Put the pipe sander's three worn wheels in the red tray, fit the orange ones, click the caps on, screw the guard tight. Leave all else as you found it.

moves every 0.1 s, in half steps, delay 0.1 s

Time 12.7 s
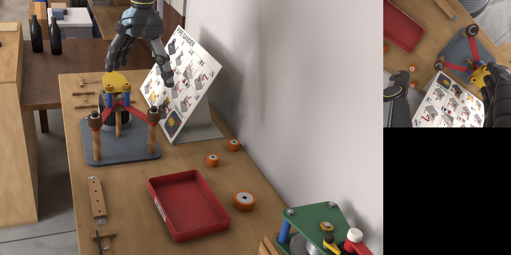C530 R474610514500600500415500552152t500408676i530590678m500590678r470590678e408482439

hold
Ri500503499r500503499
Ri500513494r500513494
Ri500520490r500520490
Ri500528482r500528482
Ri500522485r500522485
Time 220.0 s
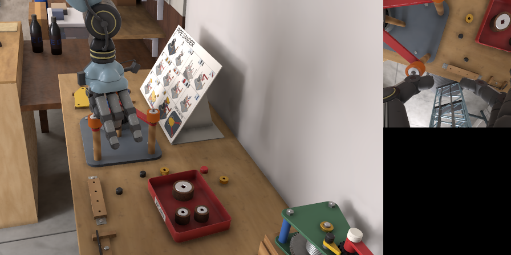C530 R455639483499600501558501419049t500463658i530624657m500535660r470620661e386481459

R537586444499510498500r500504496e578542552
R529590454499508498500r500501499e586548546
R523596463499508498500r500501499e592550537
R513588477499508498500r500503497e589546518
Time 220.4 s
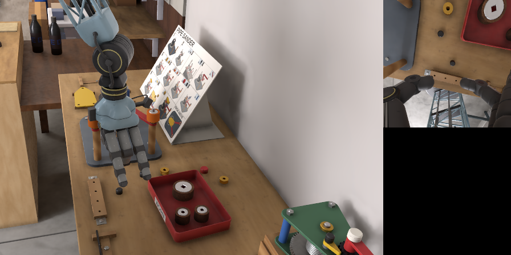C530 R464656471499600500552500415049t500463658i530624658m500535660r470623659e402490470

R507570488502506499500i500501499r500503497e572536503
R502542496e544520497
Re518508498
hold
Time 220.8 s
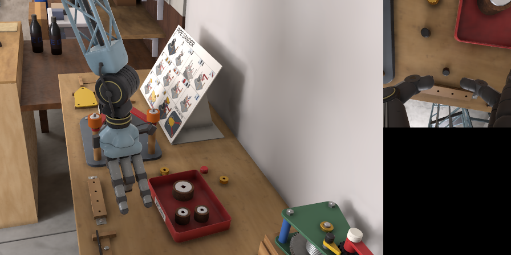C530 R466671468499600500549500413049t500463658i530624658m500535660r470622659e417498472

hold
R500502500m500499500r500502498
R499516503t500503500m500496500
R498530504t500507500m500492500
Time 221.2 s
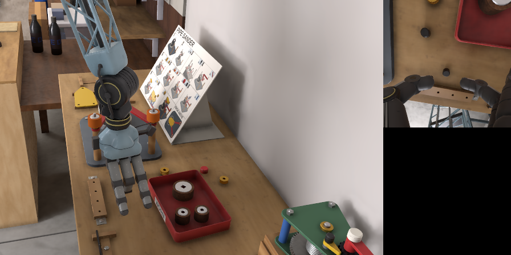C530 R466672468500600500549500413048t500463658i530623658m500535660r470622659e417498472

R499538503t500510500m500490500r500503497
R499536503t500507500m500495500
R500522500t500505500m500495500
Rm500498500
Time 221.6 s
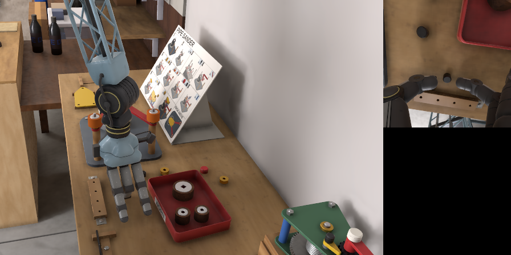C530 R466679468500600500549500413032t500471658i530623658m500526660r470621660e424502473

Rt500498499i500501499m500498499
Rt500503498i500499501m500492497r500501499
Rt500501500i500501498m500498500r500504497
R500504500t500504501m500496501
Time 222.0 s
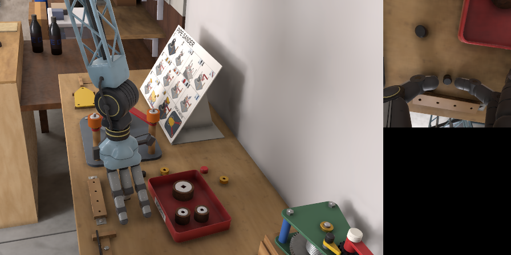C530 R465680468500600500549500413028t500472657i530623659m500523659r470621661e425503473

R502508499t500504501m500497502
Rt500504501m500496501
Rt500504500m500495500
Rt500504500m500495500
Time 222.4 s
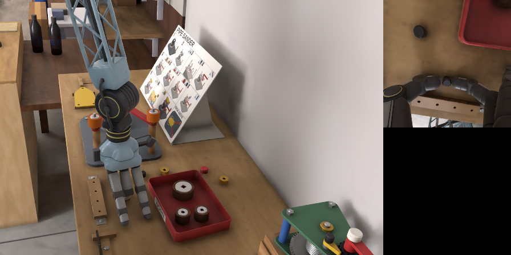C530 R466681468500600500549500413019t500476658i530620661m500518660r470624657e426503473

Rt500504500m500495500
Rt500502498i500504496m500496497r500498501
Rt500503497i500501500m500494496r500493506
Rt500503497i500496503m500493495r500493506
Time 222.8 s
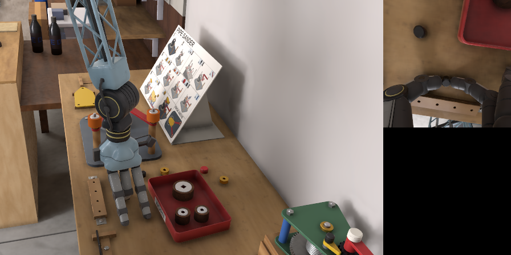C530 R466681468500600500549500413014t500478659i530619662m500516661r470624657e426503473

Rt500505497i500493505m500492496r500492506
R500494500t500505498i500492506r500492506
R498484501i500492506r500492506
R498474501i500492505r500492505
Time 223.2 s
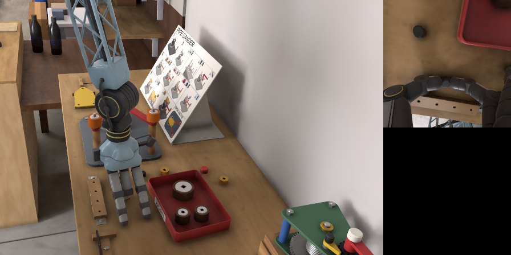C530 R466680468500600500548500413013t500479657i530615665m500515659r470615664e425503473

R499462503500498500500i500492505r500492505
R497438507i500493504r500492505
R491416516500496500500i500492504r500492505e416452489
R482400527500492500500r500492505e408440463
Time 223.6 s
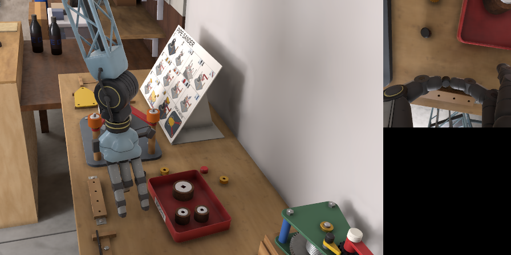C530 R466672469500600500549500413013t500479657i530606671m500515660r470606671e417498473

R474396537498490501500i500494503r500494503e409436443
R467396548498490501500i500494503e411440432
R461398560498490501500e413450438
R454404569498488501500r500498501
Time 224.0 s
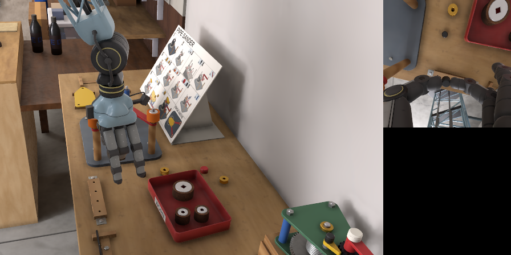C530 R460651476501600501554500416013t500479657i530598675m500515660r470598675e398485462

R450412576498488501500
R446428581501490502500
R444446583501492502500
R456478568499494503500
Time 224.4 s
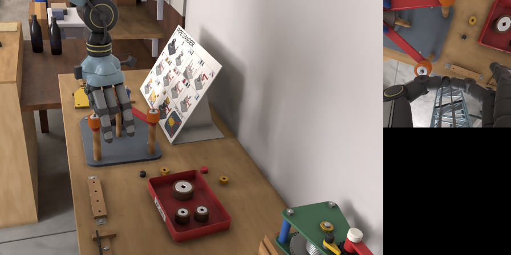C530 R450633491501600500560500420013t500479657i530595676m500515660r470596676e383478452

R471508546498496501500
R487518521
R496508508
hold
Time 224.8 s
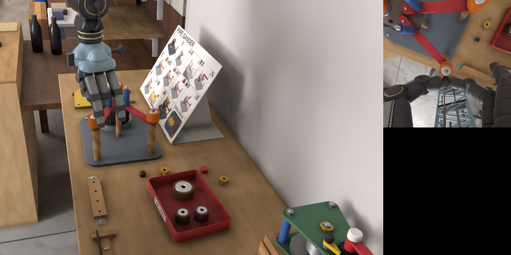C530 R444632501501600499563499422013t500479657i530595676m500515660r470596676e380478454

hold
R502512499
R502524499t500508496i500503498m500487493r500502498
R502532499t500513494i500504498m500480488r500503498
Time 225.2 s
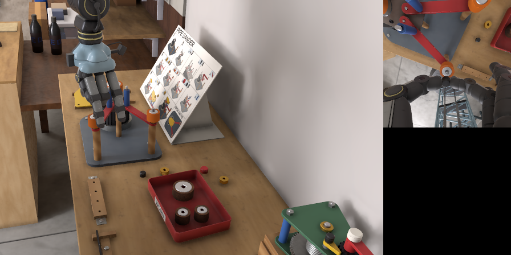C530 R443632501500600500563500422013t500479657i530595676m500515660r470596676e380479454

R502528499t500514493i500502499m500478487r500501499
R501520497t500514493i500499500m500477487r500499500
R500514500i500497501r500498501
R500510500r500498501
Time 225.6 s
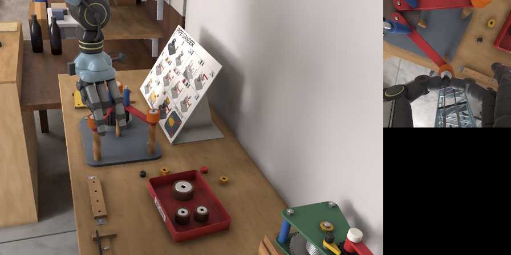C530 R444638501500600500563500422011t500480657i530597675m500514659r470597675e383480459

R500508500m500477486
R500506500
hold
hold
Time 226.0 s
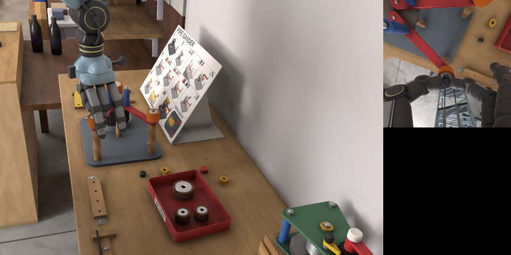C530 R444640501500600500563500422011t500480657i530595676m500514660r470595676e383481460

hold
R500504500
R500508500
R500512500
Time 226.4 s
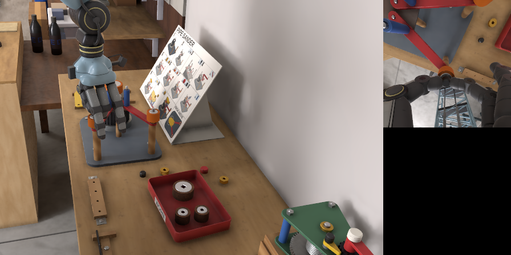C530 R444641501500600500563500422011t500480657i530595676m500514660r470595676e384481460

R500512500
R500514500
R500516500
hold
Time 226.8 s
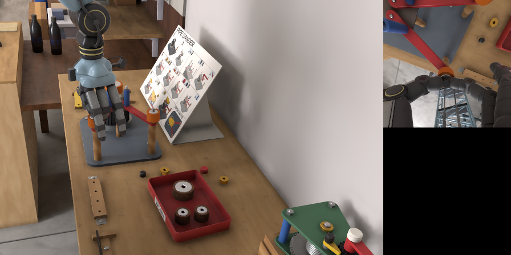C530 R444642501500600500563500422011t500481656i530595676m500514659r470595676e384482462

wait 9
R500508500
R500504500
R500500500
R500496500
R500492500
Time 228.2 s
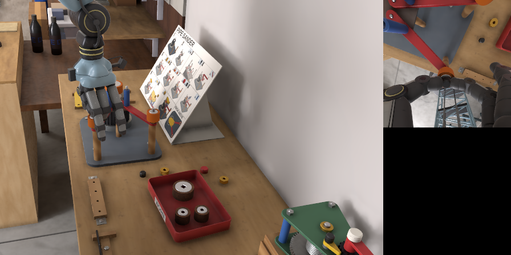C530 R444642501500600500563500422011t500481656i530595676m500514659r470595676e384482461

R500490500
hold
hold
hold
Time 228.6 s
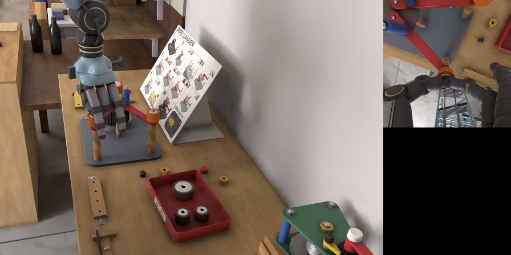C530 R444640501500600500563500422011t500480657i530595676m500514660r470595676e383481460

R500502500t500507497m500488494
R500506500t500499500m500499500
R500506500m500501500
hold
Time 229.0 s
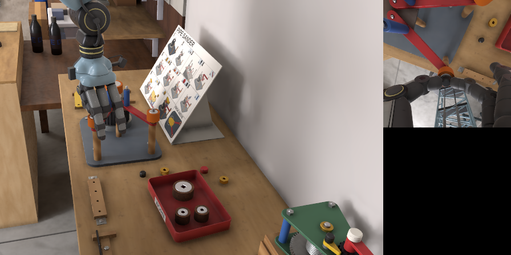C530 R444641501500600500563500422013t500479658i530595676m500515660r470595676e384481461

Rt500500499
R500498500t500499500m500501500
R500482500t500495500i500502499m500505500r500502499
R502462499t500491500i500514493m500511500r500514492
R510444493500506500500t500488501i500520489m500513500r500517491
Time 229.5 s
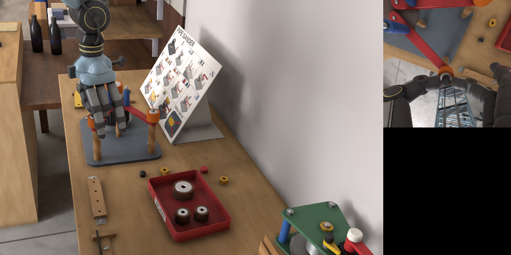C530 R444639501500600500563500422020t500476658i530596675m500519660r470596675e383481460

R522444486500516500500t500489501i500517490m500512500r500516490
R551480468501532502500t500489505i500516489m500511502r500517489
R577522453501544502500t500489510i500511491m500511507r500512491
R590560447498552501500t500488514i500508493m500511512r500509493
